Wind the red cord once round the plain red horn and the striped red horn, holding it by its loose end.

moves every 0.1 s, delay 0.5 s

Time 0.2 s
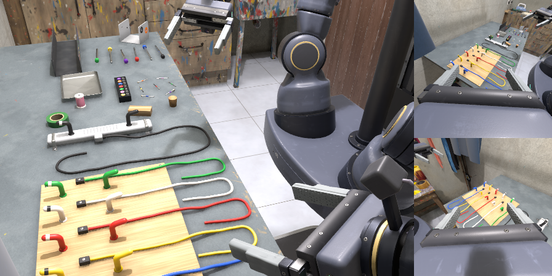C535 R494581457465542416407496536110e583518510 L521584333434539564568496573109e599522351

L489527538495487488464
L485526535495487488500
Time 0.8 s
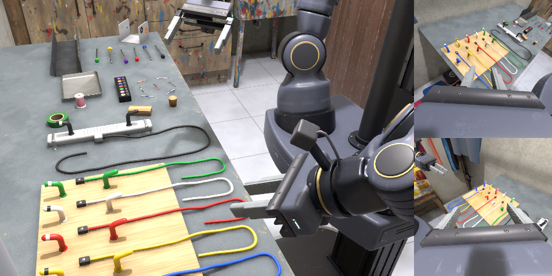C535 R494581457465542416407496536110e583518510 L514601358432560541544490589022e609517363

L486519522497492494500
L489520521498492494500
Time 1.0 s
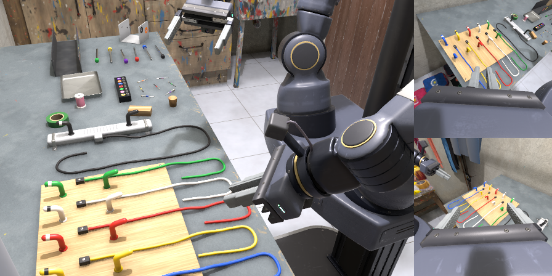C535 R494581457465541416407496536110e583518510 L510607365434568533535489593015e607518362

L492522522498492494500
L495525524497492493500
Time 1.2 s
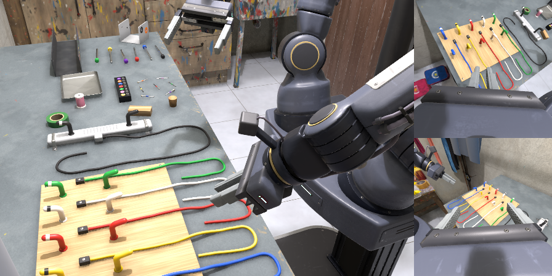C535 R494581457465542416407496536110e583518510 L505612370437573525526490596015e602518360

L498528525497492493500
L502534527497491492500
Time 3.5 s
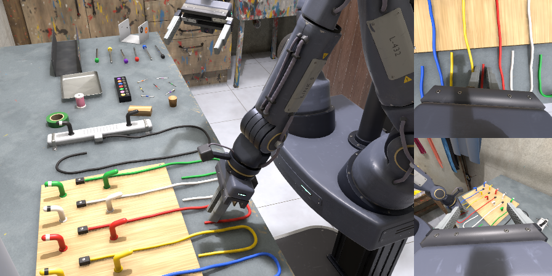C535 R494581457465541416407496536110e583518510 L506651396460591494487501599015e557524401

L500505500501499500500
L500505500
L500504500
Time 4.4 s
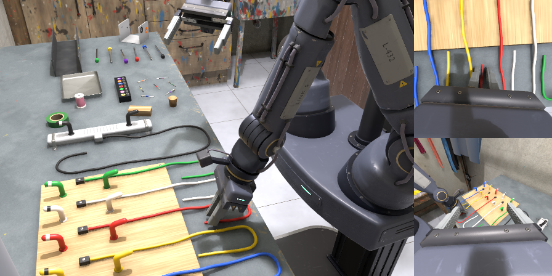C535 R494581457465541416407496536110e583518510 L506655397460591494486500599015e553527399

hold
hold
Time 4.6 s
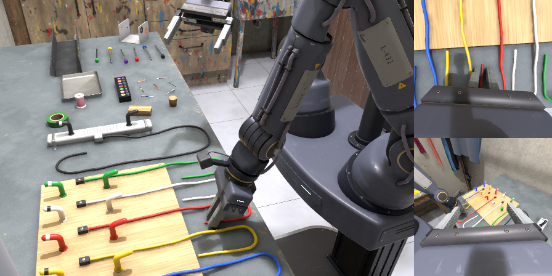C535 R494581457465541416407496536110e583518510 L506656397460592494486500599015e552527397

hold
hold
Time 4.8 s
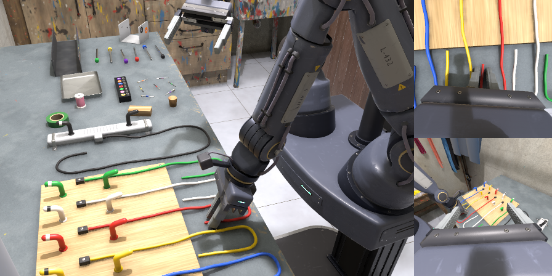C535 R494580457465541416407496536110e583518510 L506656397459591494486500599015e551528396

hold
L500500500500500500485
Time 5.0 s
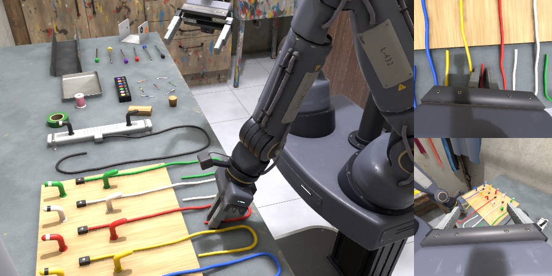C535 R494581457465541416407496536110e583518510 L506656397460591494486500599015e552527397

hold
hold
hold
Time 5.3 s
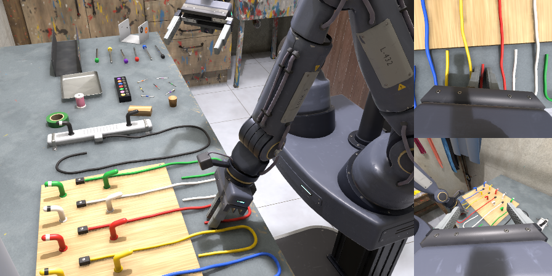C535 R494581457465541416407496536110e583518510 L506656397460591495486500599015e552527397

hold
hold
hold
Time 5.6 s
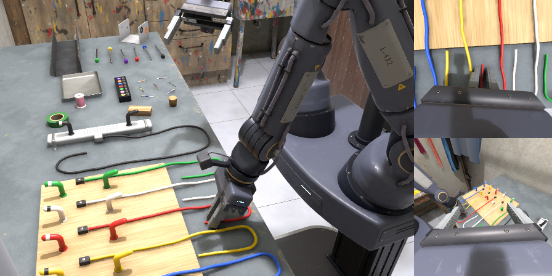C535 R494581457465541416407496536110e583518510 L506656397460592494486500599015e552527397

hold
L497488498
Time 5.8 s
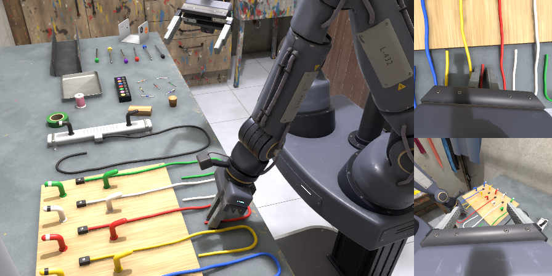C535 R494581457465541416407496536110e583518510 L506656397460592494486500599006e552527397

L493476496
L484472490499499501500
L476476484498498501500
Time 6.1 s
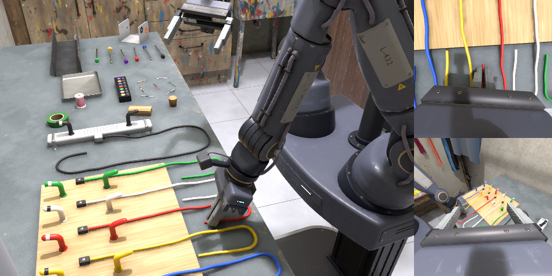C535 R494581457465541416407496536110e583518510 L506656397460592494486500599005e552527397

L469482479497497501500
L466488478497497502500
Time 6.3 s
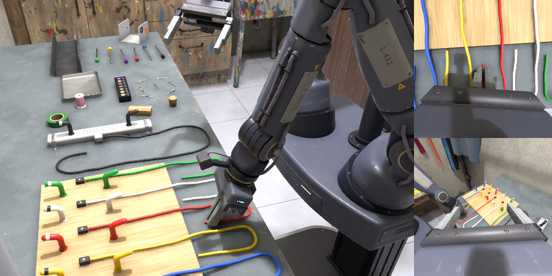C535 R494581457465541416407496536110e583518510 L505655396460592494486500599005e553527398

L464494479499498502500
L463499481500499503500
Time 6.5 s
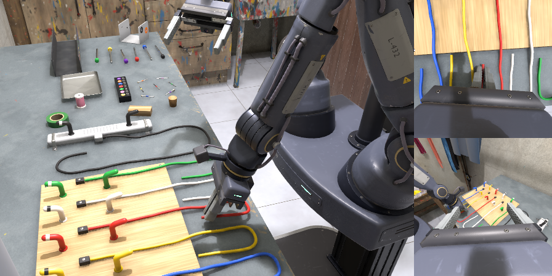C535 R494581457465541416407496536110e583518510 L502648395460591494485500599005e558524404

L466502484501499503500
L472502488
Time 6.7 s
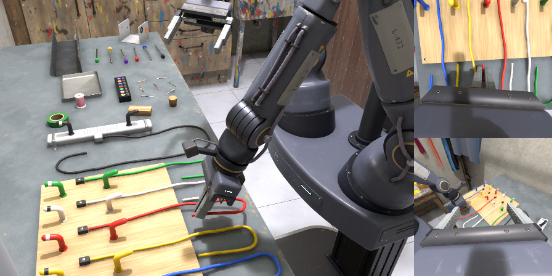C535 R494581457465541416407496536110e583518510 L496644390460591492483502599005e559525410

L484501493501500502500
hold
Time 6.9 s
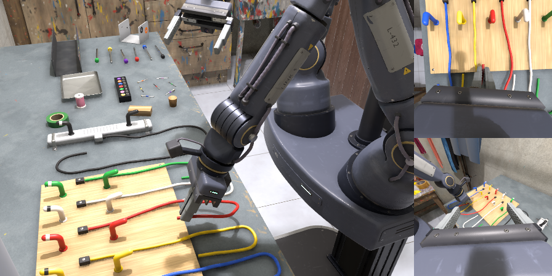C535 R494581457465541416407496536110e583518510 L488643386459591490482503598005e555527411

hold
hold
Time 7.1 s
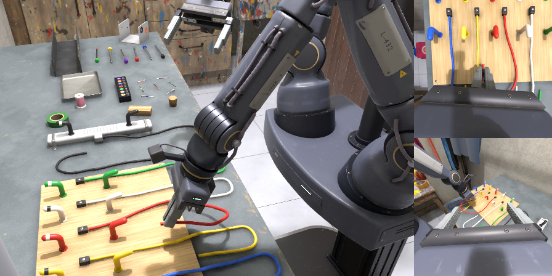C535 R494581457465541416407496536110e583518510 L480644382457590490481502598005e551530409

L489503497501499501500
L476506493501497502500
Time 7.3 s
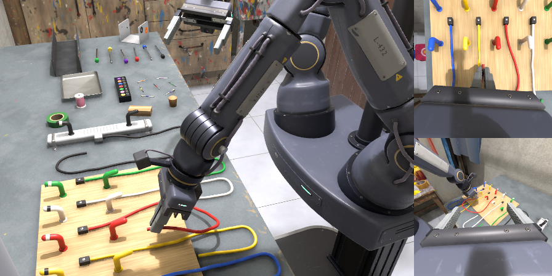C535 R494581457465541416407496536110e583518510 L476644381457590490481501598005e548532407

L466508490502497502500
L461507489502498503500
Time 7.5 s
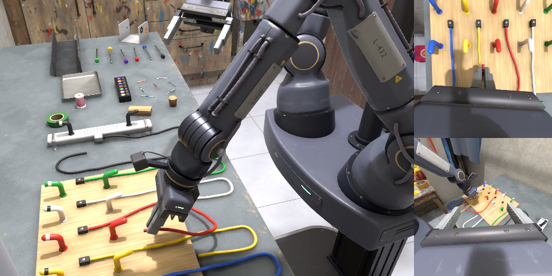C535 R494581457465541416407496536110e583518510 L476644381456589491481501598005e548532406

L460505488501499504500
L459502489500500504500
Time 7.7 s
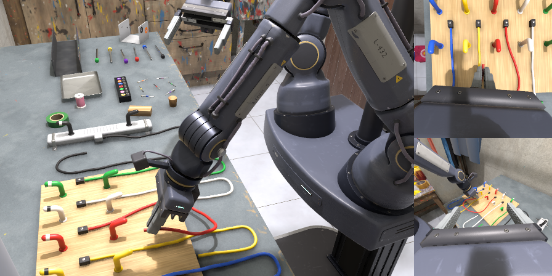C535 R494581457465541416407496536110e583518510 L474644380455589491481500598005e547532406

L458500489499501503500
L457499488499502503500
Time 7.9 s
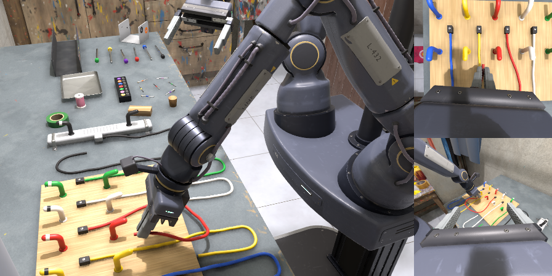C535 R494581457465541416407496536110e583518510 L467646378455589491479499598005e542537406

L458499486498503503500
L458499485498504503500
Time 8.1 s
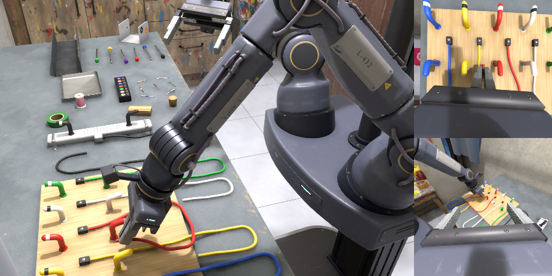C535 R494581457465541416407496536110e583518510 L459648376453588491478498598005e537542404

L458500485497505504500
L458500486496507504500
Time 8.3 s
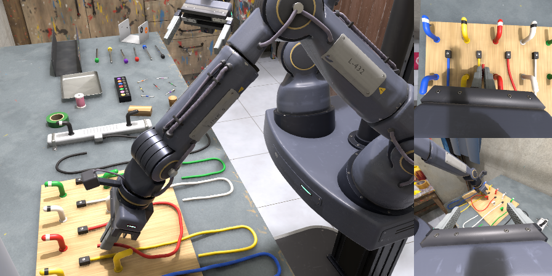C535 R494581457465541416407496536110e583518510 L450648373451587491479498598005e533547404

L459500491494511503500
L461500498492513502500
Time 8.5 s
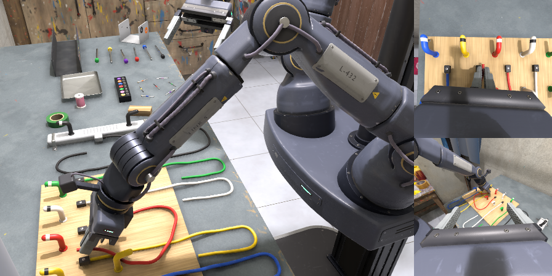C535 R494581457465541416407496536110e583518510 L441648370450586491481499598005e528553403

L468500509491515502500
L476499517491516501500
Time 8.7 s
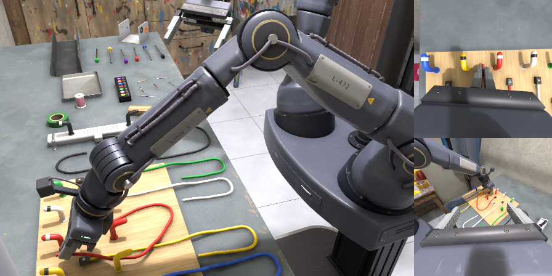C535 R494581457465541416407496537110e583518510 L431648367448585491484501599005e524560400

L486498522491516500500
L493499524490516500500
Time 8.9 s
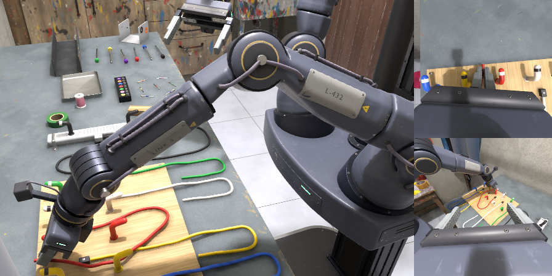C535 R494581457465541416407496536110e583518510 L423649365446584492492505600005e521567396

L499499524490515500500
L504498522490516499500
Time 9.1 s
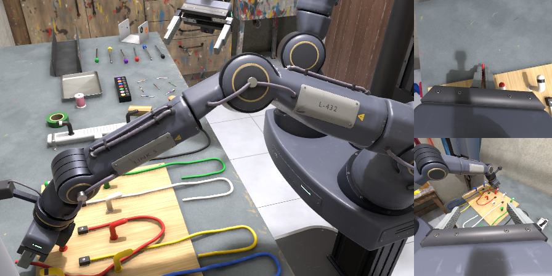C535 R494581457465541416407496536110e583518510 L415649366444583492503511599005e518575394

L509498518490515498500
L513498516490516498500
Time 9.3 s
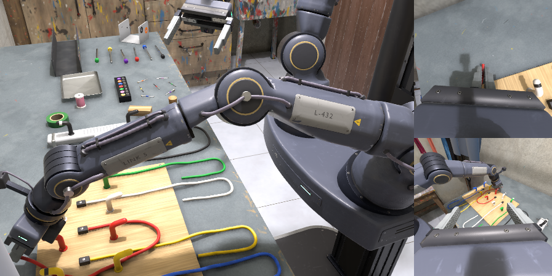C535 R494581457465541416407496536110e583518510 L412649371444583493515518597005e517579394

L517498512490515498500
L520498510490515498500
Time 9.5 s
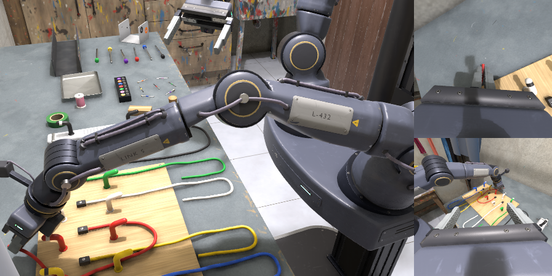C535 R494581457465541416407496536110e583518510 L411649376443582493526525593005e518579397

L522498509490516498500
L522499507490516497500
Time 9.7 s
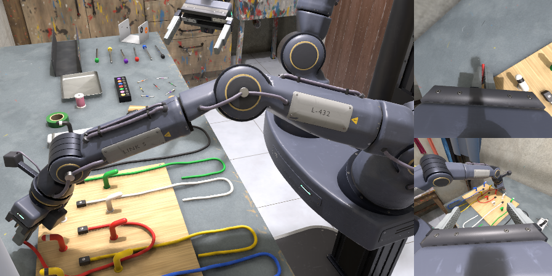C535 R494581457465541416407496536110e583518510 L412649380444582494537532588005e518576400

L523499506490515497500
L523499505490515497500
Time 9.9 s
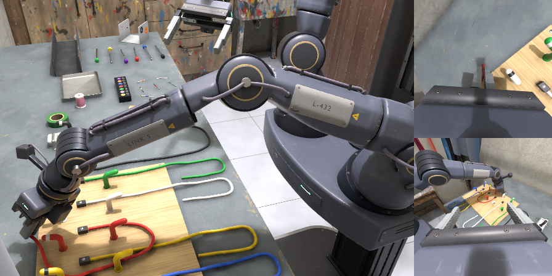C535 R494581457465541416407496536110e583518510 L415649383444583494547537580005e520572402

L523499504491515497500
L523499504491516497500
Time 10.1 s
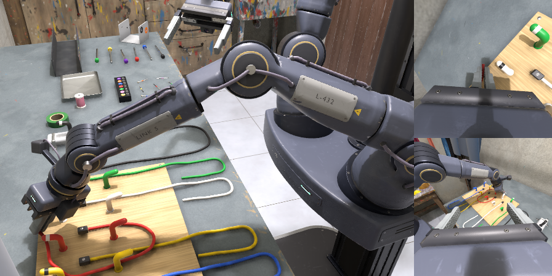C535 R494581457465541416407496536110e583518510 L420649385445583494556542571005e522567404

L523499505491515497500
L522499505490515497500
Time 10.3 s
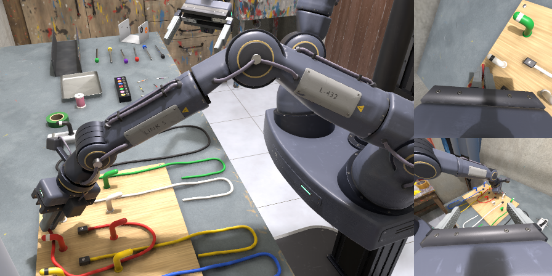C535 R494581457465541416407496536110e583518510 L424648387446584494565546561005e524562405

L521500504490515497500
L520500503491515497500
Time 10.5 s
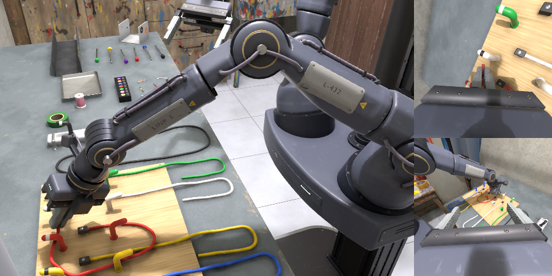C535 R494581457465541416407496536110e583518510 L428648387446584494572549549005e526558405

L519499503490515498500
L519499503490515498500
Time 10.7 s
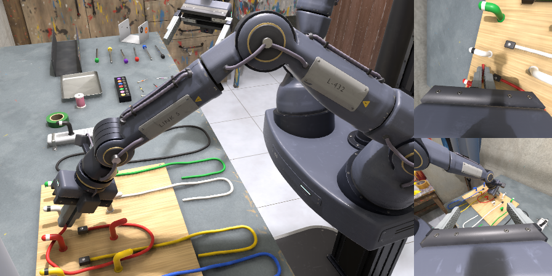C535 R494581457465541416407496536110e583518510 L432648389447585495578551537005e528555404

L520500504491516498500
L521500505491516497500
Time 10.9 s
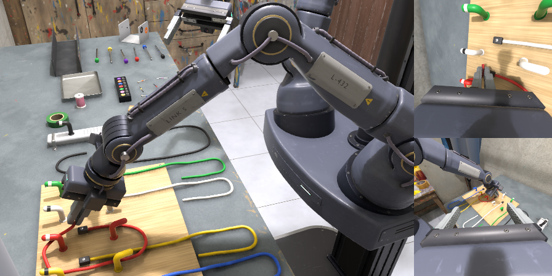C535 R494581457465541416407496536110e583518510 L436649390448585495582551524005e529552404

L524500506491515497500
L527500508491515497500
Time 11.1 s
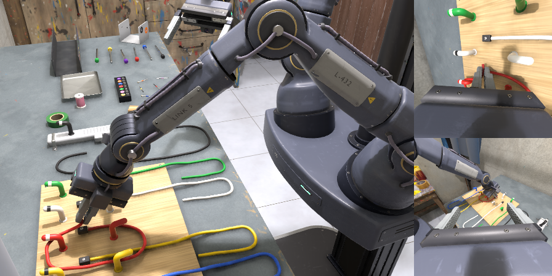C535 R494581457465541416407496536110e583518510 L440649391449586495585551510005e531549404

L531500510492516497500
L531500513492515497500
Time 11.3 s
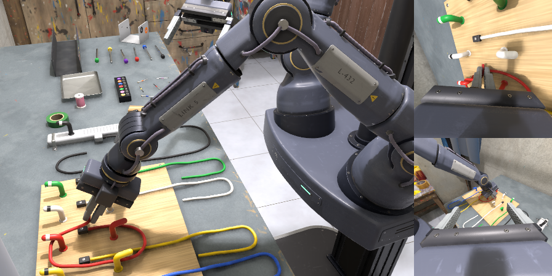C535 R494581457465541416407496536110e583518510 L444649392450586495586550496005e533547403

L528501523494510498500
L525502534497505498500
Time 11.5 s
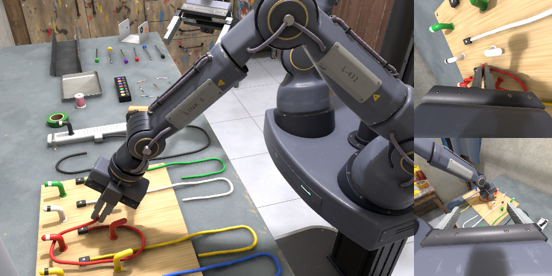C535 R494581457466541416407496536110e583518510 L449649393451587495586548482005e535544403

L517502543
L507500547
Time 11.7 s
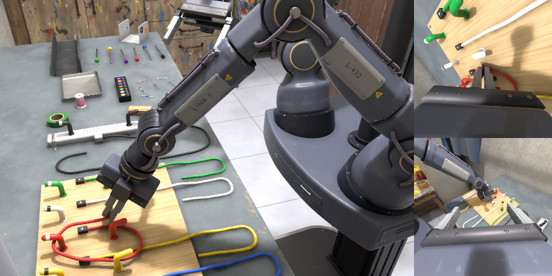C535 R494581457465541416407496536110e583518510 L455649395452588495584545469005e537541403

L498500546501499500500
L496501545
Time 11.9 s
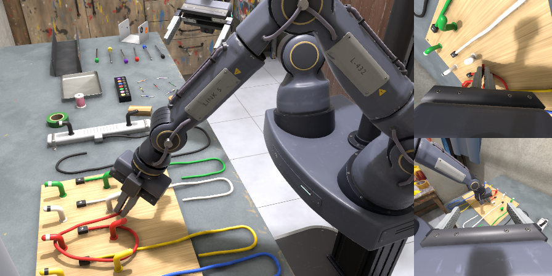C535 R494581457466542416407496536110e583518510 L459649399452588495581542460005e540539406

L498500543501500501500
L501499542
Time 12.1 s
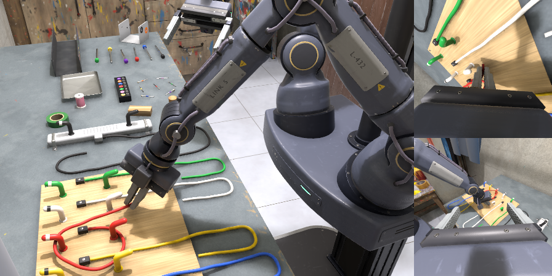C535 R494581457465541416407496536110e583518510 L463650408453588495581541458005e542539413

L503498536
L505498526501501500500
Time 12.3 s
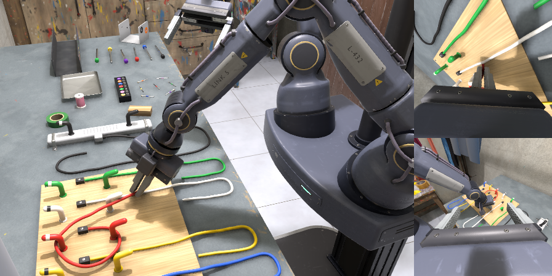C535 R494581457465541416407496536110e583518510 L462650417453588495581541458005e544541421

L512498511500503499500
L520497497499506498500
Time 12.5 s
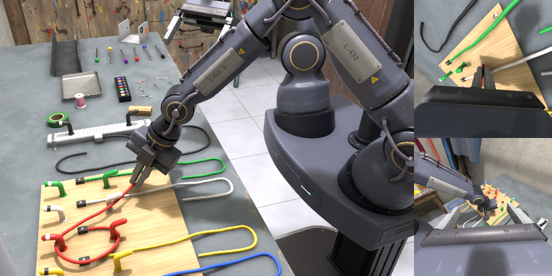C535 R494581457466542416407496536110e583518510 L461650424453588494581541459005e545544428

L527496484499509498500
L530497475498510497500
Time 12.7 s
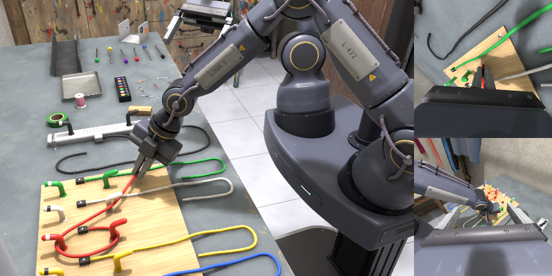C535 R494581457465541416407496536110e583518509 L461650430452588494581541459005e547545433

L530498468496510497500
L529499463495511497500
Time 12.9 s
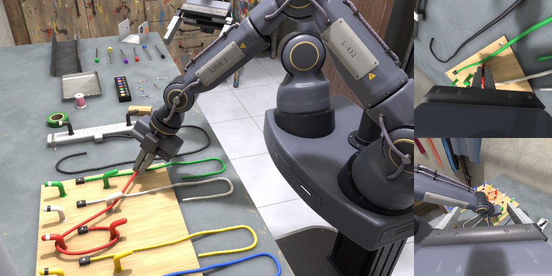C535 R494581457465542416407496536110e583518509 L463650431453588493581540457005e549545434

L527501461495511497500
L524502461495510497500
